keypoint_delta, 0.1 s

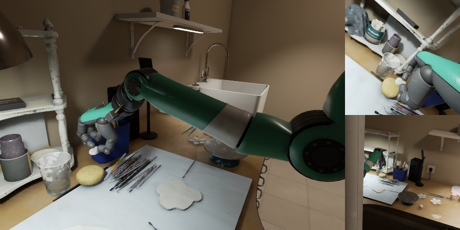R -214 301 544, -12 98 14, -90 -16 40, 2, tips 24 40 133, 27 71 135, 9 54 92. Camera 439, 1 32 95, 100 -4 0

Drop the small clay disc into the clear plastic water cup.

R450505493492499505500499501t500500499i500500500m500500499
